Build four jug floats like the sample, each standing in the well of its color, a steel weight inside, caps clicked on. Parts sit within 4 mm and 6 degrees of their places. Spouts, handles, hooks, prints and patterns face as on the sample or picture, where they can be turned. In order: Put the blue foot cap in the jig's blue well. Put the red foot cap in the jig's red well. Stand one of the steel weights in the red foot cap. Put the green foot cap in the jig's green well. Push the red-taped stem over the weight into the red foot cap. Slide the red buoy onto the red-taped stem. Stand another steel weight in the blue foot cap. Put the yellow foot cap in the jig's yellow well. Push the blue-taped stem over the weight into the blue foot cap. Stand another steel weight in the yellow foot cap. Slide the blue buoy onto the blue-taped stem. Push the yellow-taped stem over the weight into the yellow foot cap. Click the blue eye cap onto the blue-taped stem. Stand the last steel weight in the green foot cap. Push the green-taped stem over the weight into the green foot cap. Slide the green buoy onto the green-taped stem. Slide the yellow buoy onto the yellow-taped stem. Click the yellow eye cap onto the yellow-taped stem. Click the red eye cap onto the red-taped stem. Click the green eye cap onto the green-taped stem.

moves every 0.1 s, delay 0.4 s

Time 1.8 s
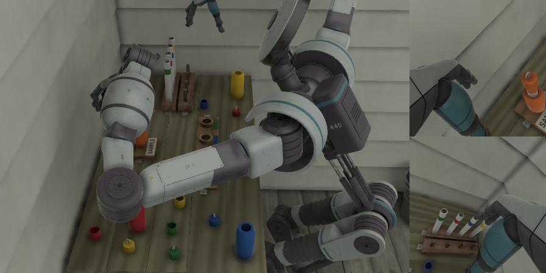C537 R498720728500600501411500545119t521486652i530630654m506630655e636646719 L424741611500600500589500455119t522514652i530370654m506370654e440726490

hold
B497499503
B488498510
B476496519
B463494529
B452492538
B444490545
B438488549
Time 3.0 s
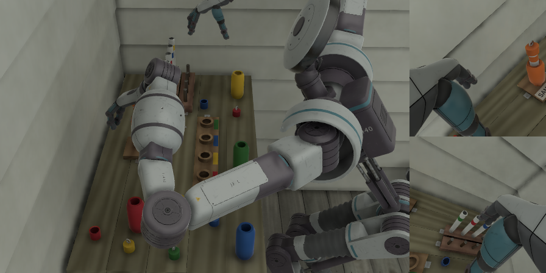C537 R502720709500600501406500533119t521486652i530630654m506630655e639646718 L443741583500600500594500467119t522514652i530370654m506370654e470726469

B444489546
B452491540
B462493531
B473495522
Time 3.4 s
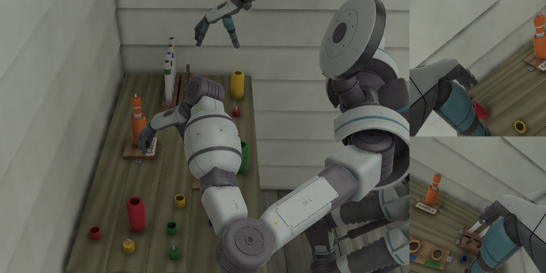C537 R511720687500600501402500518119t521486652i530630654m506630655e644646717 L472741554500600500598500482119t522514652i530370654m506370654e515726445

B485497512
hold
hold
hold
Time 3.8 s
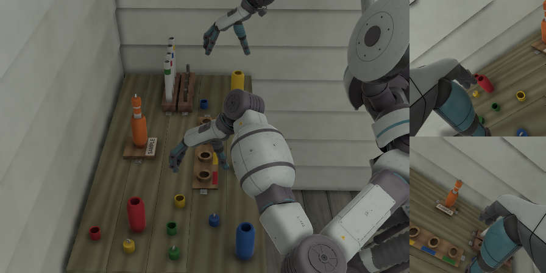C537 R518719673499600501400499507119t521486652i530630654m506630655e648646716 L494741536499600500600501492119t522514652i530370654m506370654e551726431

hold
hold
hold
hold
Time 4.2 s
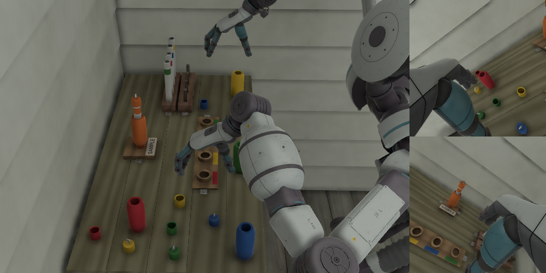C537 R518720671500600501400500506119t521486652i530630654m506630655e649646717 L495741534500600500600500494119t522514652i530370654m506370654e558726429

hold
hold
hold
Li502500500m501500500
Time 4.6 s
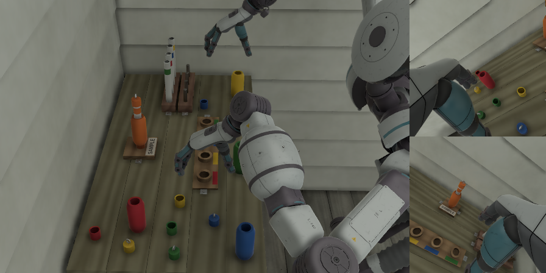C537 R519720671500600501400500506119t521486652i530630654m506630655e648646717 L496741534500600500600500494119t522514652i530370654m506370654e558726429

Li503500500m502500500
Li503500500m503500500
hold
hold
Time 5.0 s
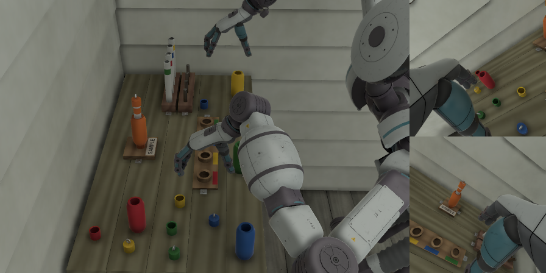C537 R518720671500600501400500506119t521486652i530630654m506630655e648646717 L496741534500600500600500494119t522514652i530370654m506370654e558726429

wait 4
Ri502500500m501500500
Ri503500500m502500500
Ri503500500m503500500
hold
hold
hold
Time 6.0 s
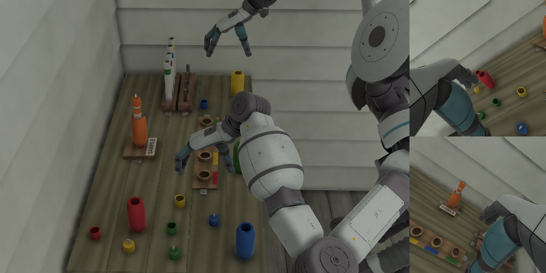C537 R518720671500600501400500506119t521486652i530629654m506630655e649646717 L496741534500600500600500494119t522514652i533371654m509370654e558726429

hold
R498500503500499500500t500501500i500496501m500498500 L496497500500499500500t500499500i500504501m500502500
R496502507500497500500t500505501i500492501m500495500 L491495499500498500500t500495501i500508501m500505500
R493512513500492500500t500508501i500490501m500492500 L479499499500496500500t500492501i500510501m500508500
R490525519500488500500t500510501i500490500m500490500 L467507499500494500500t500490501i500510500m500510500
R486538525500481500500t500510501i500490500m500489500 L456515499500491500500t500490501i501510500m500511500
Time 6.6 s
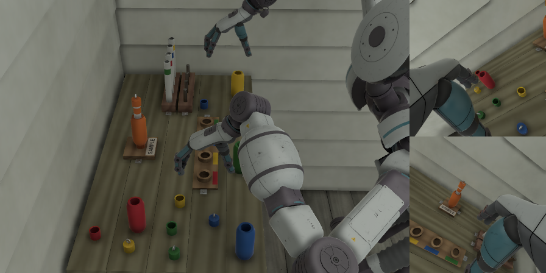C537 R518720671500600501400500506119t521486652i533629654m509630655e649646717 L496741534500600500600500494119t522514652i533371654m509370654e558726429

R484546529500474500500t500510500i501490500m500489500 L450519499500488500500t500490500i501510500m500511500e482506518
R483549530499470500500t500511500i501490500m500489500 L449521498500486500500t500489500i500510500m500511500e481505520
R484547528499469500500t500511500i500490500m500489500 L450520497499485501500t500489500i500511500m500511500e481505521
R487541524500471500500t500510500i500489500m500489500e480547515 L455518497499485501500t500490500i500511500m500511500e481506522
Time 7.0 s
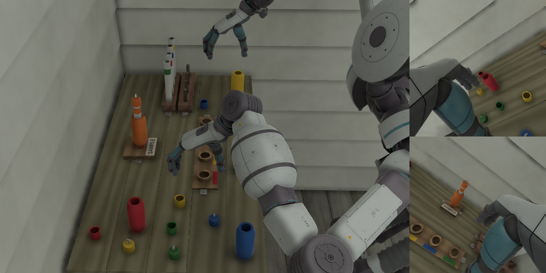C537 R516724676500600501400500496105t522495653i533618655m509622654e647654723 L488741534500600500600500499105t522505653i533382655m509378654e555727432

R489535520500474501500t500510500i500489500m500489500e481525506 L460516497500486501500t500490500i500511500m500511500e483505521
R490531518500475501500t500509500i500494500m500489500 L464515497500487501500t500490500i500505500m500511500e484505521
R490531518500476501500t500510500i500495500m500495500 L465515496500487502500t500490500i500505500m500505500e485504521
R489532519501476500500i500496500m500495500 L464515498500487501500i500504500m500505500e485504522
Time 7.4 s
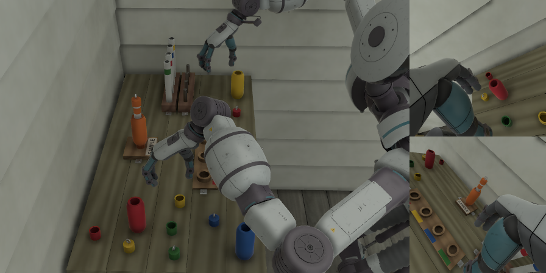C537 R510744688500600500410500457078t522508653i534605655m509608654e640682737 L467749534501600500598499518078t522492653i534396655m509392654e547729441

R488532519501477500500t500503500m500497500 L464515499500487501500t500498500e484503524
R488534519500476500500t500499500m500499500 L463516498499487501500m500501500
R488536520500476500500t500506499i500496499m500497499 L463516497499486501500t500494499i500504499m500503499
R488538521500476500500t500502500i500500499m500499500 L461516498500485501500t500498500i500500499m500501500
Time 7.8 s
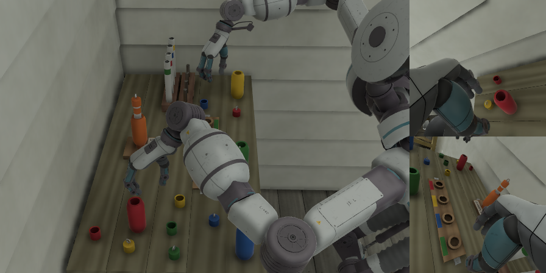C537 R506758696500600500431500428055t522520654i534595655m509595654e631691738 L452755533501600501593499536054t522480654i534405655m509405654e540731450

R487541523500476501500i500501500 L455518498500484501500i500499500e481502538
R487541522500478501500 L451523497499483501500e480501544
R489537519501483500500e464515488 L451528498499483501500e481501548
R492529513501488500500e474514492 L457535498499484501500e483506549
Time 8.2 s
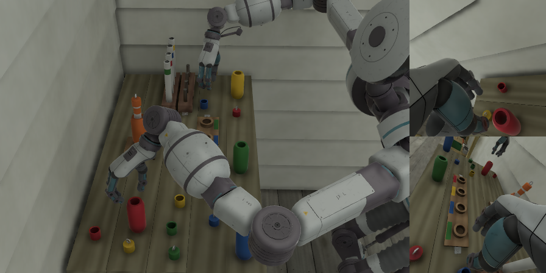C537 R502772704500600500459500409048t522523653i534591655m509592654e617692736 L437762533501600501585499553047t522476653i534409655m509408654e534733461

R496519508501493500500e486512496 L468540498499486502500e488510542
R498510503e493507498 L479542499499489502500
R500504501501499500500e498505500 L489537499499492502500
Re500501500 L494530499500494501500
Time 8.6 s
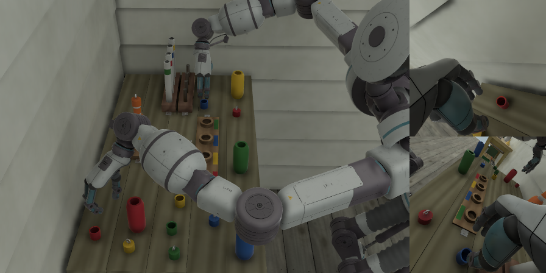C537 R497788713500600500489500401047t521525653i534592655m509592654e600697731 L418771532502600501570498571047t522475653i534408655m509408654e526733479

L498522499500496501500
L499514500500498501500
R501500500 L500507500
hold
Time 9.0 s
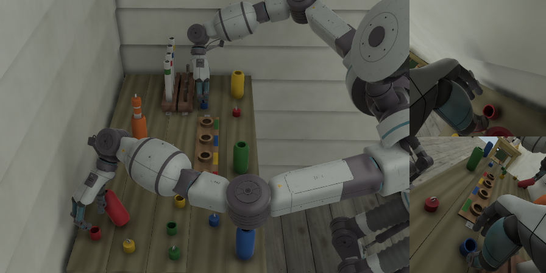C537 R496794715500600501495501400047t521525653i534592655m509592654e595701730 L408787532501600500558499582047t522475653i534408655m509408654e523738494

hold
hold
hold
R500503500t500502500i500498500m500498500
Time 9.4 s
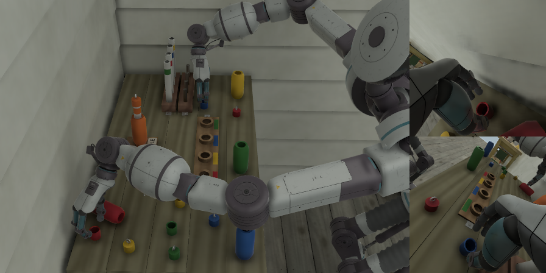C537 R496794715500600501496501400047t521525653i534592655m509592654e595700730 L407794532500600501554499584047t522475653i534408655m509408654e523741497

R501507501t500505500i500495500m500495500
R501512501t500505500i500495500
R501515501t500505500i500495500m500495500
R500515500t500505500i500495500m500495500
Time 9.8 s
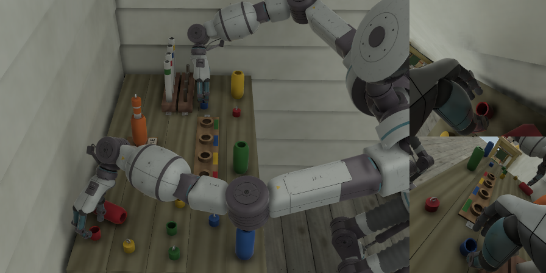C537 R496794715500600501496501400047t521525653i534592655m509592654e596700730 L407794532500600501554499584047t522475653i534408655m509408654e523741496

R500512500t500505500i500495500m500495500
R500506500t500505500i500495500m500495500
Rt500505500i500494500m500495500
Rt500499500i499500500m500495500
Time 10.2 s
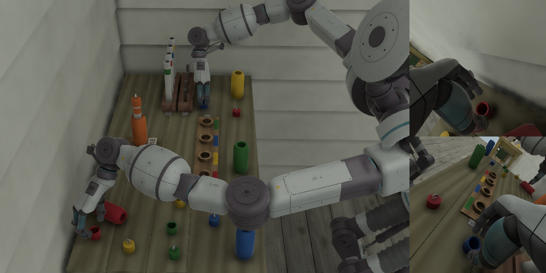C537 R497798715500600501496501400037t522530654i534586655m509586654e595702730 L407794532500600501554499584047t522475653i534408655m509408654e523741496

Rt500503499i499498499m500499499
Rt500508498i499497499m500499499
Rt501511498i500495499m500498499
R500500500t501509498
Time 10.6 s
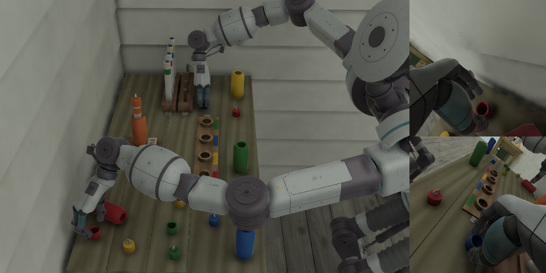C537 R497801715500600501496501400027t522534654i534582655m509581655e594703730 L407794532500600501554499584047t522475653i534408655m509408654e523741496

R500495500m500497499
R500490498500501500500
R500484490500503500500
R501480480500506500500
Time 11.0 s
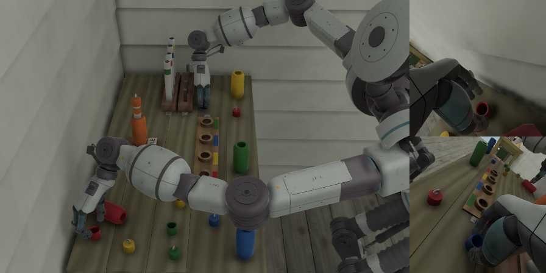C537 R497801715500600501496501400026t521534653i534581655m509580654e594703730 L407794532500600501554499584047t522475653i534408655m509408654e523741496

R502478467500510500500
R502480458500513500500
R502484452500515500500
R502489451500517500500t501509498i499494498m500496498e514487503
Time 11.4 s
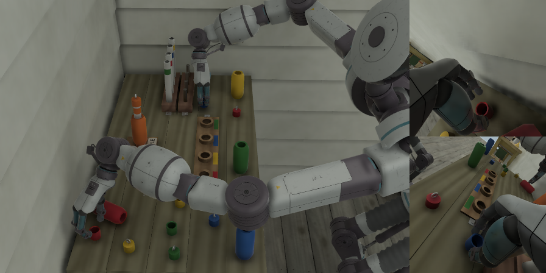C537 R497798714500600501494501400026t521535653i534581655m509580655e596702731 L407794532500600501554499584047t522475653i534408655m509408654e523741496

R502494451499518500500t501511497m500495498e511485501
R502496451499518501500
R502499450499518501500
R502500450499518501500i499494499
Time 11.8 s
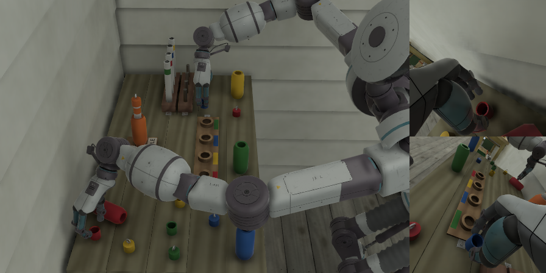C537 R497790698500600502477502403026t521535653i534581655m509580655e602697733 L407794532500600501554499584047t522475653i534408655m509408654e523741496

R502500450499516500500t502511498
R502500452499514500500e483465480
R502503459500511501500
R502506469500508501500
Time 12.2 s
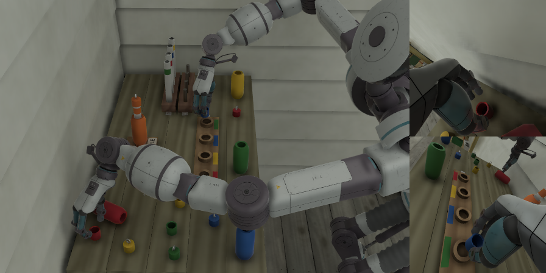C537 R497788678500600502453501412025t521535653i534581654m509580654e605690732 L407794532500600501554499584047t522475653i534408655m509408654e523741497

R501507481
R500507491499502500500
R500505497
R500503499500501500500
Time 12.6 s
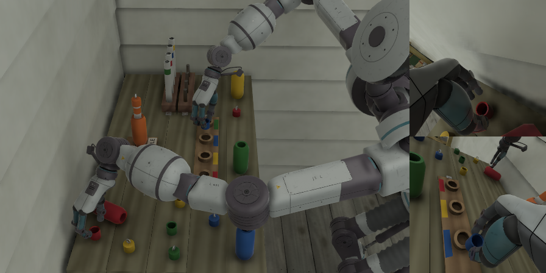C537 R497788659500600501436501423026t522535653i534581655m509580654e598677724 L407794532500600501554499584047t522475653i534408655m509408654e523741497

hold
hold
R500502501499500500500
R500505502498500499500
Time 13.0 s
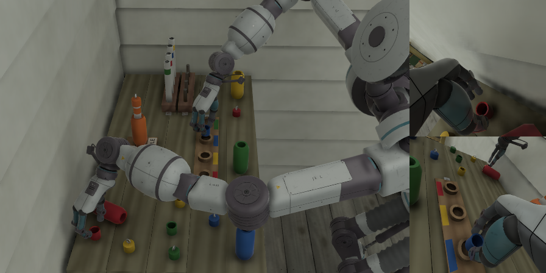C537 R497791653500600500432500426025t522535653i534581655m509580654e594673721 L407794532500600501554499584047t522475653i534408655m509408654e523741497

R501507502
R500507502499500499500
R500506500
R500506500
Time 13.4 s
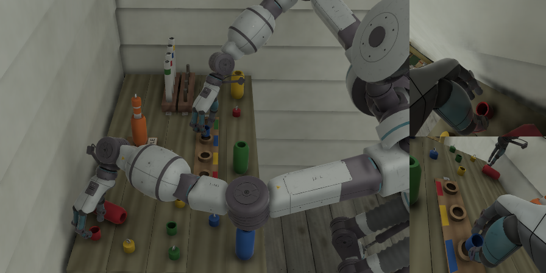C537 R497791653500600500432500427025t522535653i534581655m509580654e594673720 L407794532500600501554499584047t522475653i534408655m509408654e523741496

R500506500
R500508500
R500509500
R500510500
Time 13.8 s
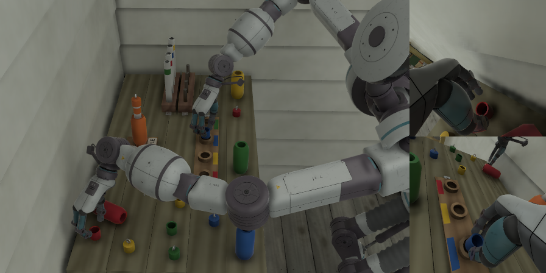C537 R497794654501600499432500427025t522535653i534581655m509580654e594677722 L407794532500600501554499584047t522475653i534408655m509408654e523741496

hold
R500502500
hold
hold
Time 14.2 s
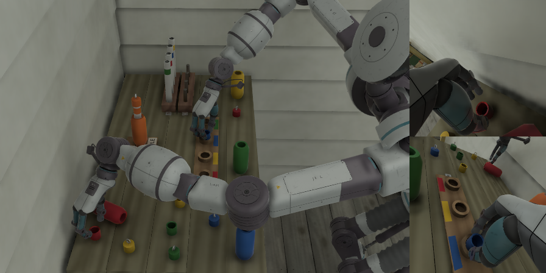C537 R497797654501600499432500427025t522535653i534581655m509580654e592678722 L407794532500600501554499584047t522475653i534408655m509408654e523741496

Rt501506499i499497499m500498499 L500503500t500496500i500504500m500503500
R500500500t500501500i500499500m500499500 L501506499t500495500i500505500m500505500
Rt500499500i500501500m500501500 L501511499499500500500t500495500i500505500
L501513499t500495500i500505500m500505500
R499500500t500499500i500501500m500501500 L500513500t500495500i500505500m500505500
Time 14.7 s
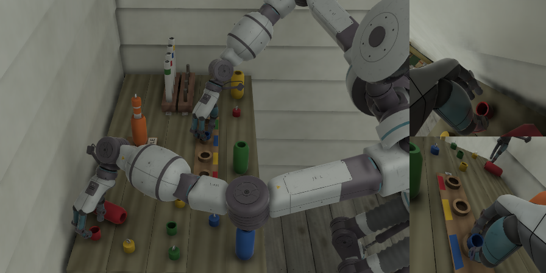C537 R497798654501600499432500427026t522535653i534581655m509580654e592679722 L407794532500600501554499584047t522475653i534408655m509408654e523741496

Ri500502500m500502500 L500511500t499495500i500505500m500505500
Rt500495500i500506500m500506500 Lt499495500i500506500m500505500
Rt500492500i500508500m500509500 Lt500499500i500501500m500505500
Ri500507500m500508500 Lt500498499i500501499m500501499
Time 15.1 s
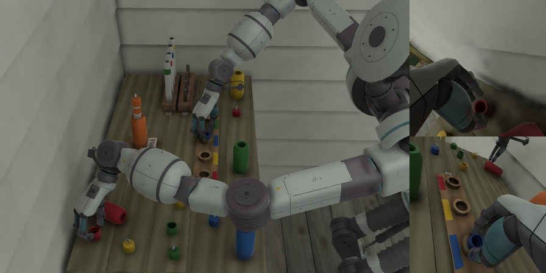C537 R497798654501600499432500427029t521533654i534582655m509581654e592679722 L407798532500600500554500584035t522470654i534414655m509414654e523743497

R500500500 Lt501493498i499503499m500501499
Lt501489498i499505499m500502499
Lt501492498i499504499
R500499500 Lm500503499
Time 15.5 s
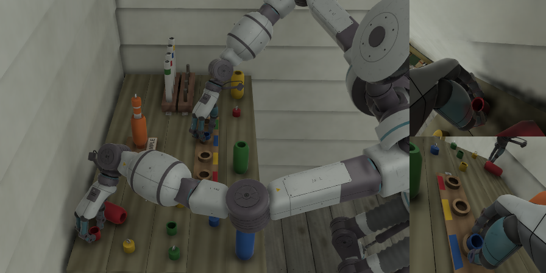C537 R497798654501600499432500427039t521528654i534588655m509587654e592679722 L407800532500600500554500584027t521467654i534419655m509419655e523744497

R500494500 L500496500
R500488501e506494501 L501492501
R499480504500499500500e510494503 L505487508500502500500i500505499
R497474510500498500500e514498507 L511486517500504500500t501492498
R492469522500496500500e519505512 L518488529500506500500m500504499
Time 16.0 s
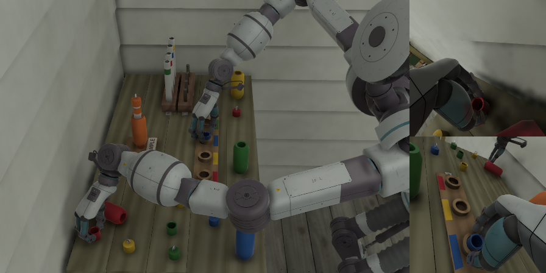C537 R497798654501600499432500427047t521525654i534591655m509591654e592679722 L407800532500600500554500584026t521465653i534419655m509419654e523744497

R488468533500494500500e520513515 L524491538500509500500e502501491
R485471542500493500500e517518515 L528495544500512500500t501491498e503504490
R483474547500492500500e511518511 L530496545500513499500t501490498i499506499m500505498e503503492
R481482551501491500500e503517507 L533497543500514499500e504505491
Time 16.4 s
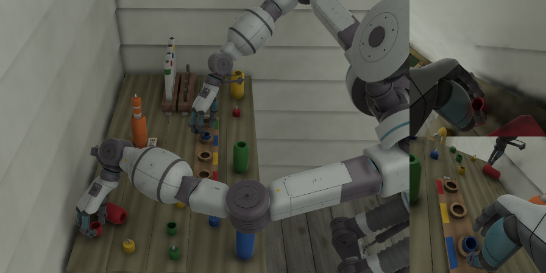C537 R497791655501600499433500426047t521525654i534591655m509591654e596677723 L409796535500600500557500582026t521465653i534419655m509419654e523743495

R480489552501490501500e495515503 L536497541501516499500e504505489
R480495553501490500500 L539496537501517499500e505505486
R480499553501491500500 L542496533500517499500e506505485
R480501552501492500500 L545496530500518499500e506505484
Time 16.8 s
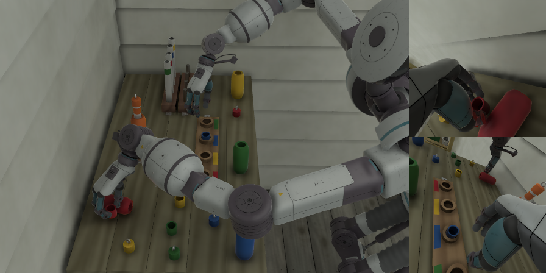C537 R492779672501600499440499420047t521524654i534591655m509591654e603684729 L421793551499600499569501573025t522465653i534419655m509419654e524744491

R481502550502493501500e481519496 L547497528501518499500e507504482
R484504543502494500500e482519496 L549497526501518499500e507504483
R487506534501496500500 L549496525500517499500e506503486
R491507521501498500500 L548496526500517499500e504502490
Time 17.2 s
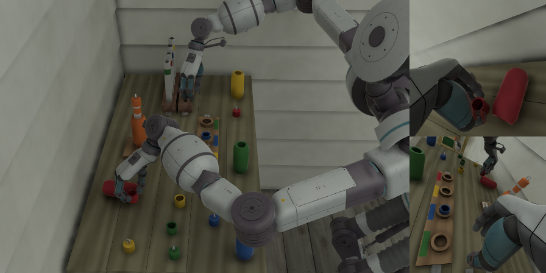C537 R484775694500600499452500412047t521524654i534591655m509591654e599690730 L437792566499600499583501555025t521465653i534419655m509419654e526747486

R496508511501499500500 L547497527500517498500e503502493
R498505504e498505500 L547496528501516498500e502502497
L547496529500515499500e500502501
L545497529500513499500e499504504
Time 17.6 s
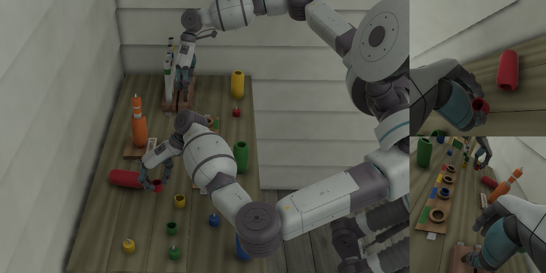C537 R478777712500600500460500408047t521524654i534591655m509591654e592697728 L458790576498600499595502532025t521465653i534419655m509419654e529748479

L542498528500511499500e497503508
L535500523500509499500e497502510
L528503518500506499500e498504508
L518505512500504499500
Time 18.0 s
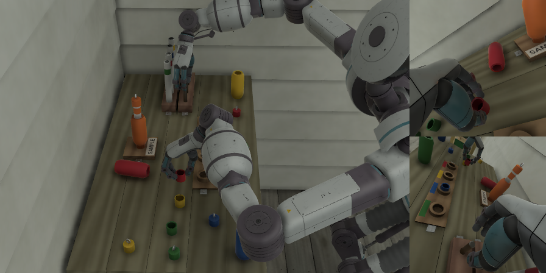C537 R477779715500600500461501408047t521524654i534591655m509591654e590699727 L478789587499600499599501510025t521465653i534419655m509419654e530749477

L510506507
L503504503500501499500
hold
hold
